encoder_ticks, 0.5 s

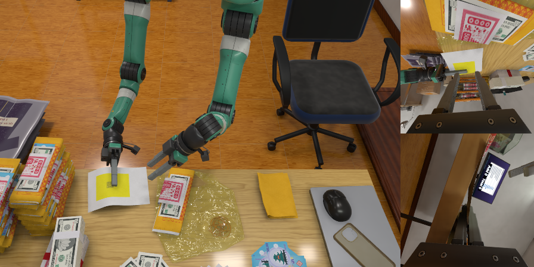R joints -15 19 58 -64 28 133, 527 47 23, 77 64 0, -19 23 95, 2. L joints 14 30 105 -139 108 137, 463 158 102, 42 -54 -73, 79 61 0, 38. Torso joints 137. Base. Camera 928 571 998, -57 -31 -76, -50 87 2
1878,2267,2703,1324,2367,3566,2,2206,2389,3239,469,3278,3602,38,137,0,0,2048

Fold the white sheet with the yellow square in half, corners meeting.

1872,2262,2711,1316,2358,3121,0,2211,2377,3261,469,3274,3620,38,137,0,0,2048
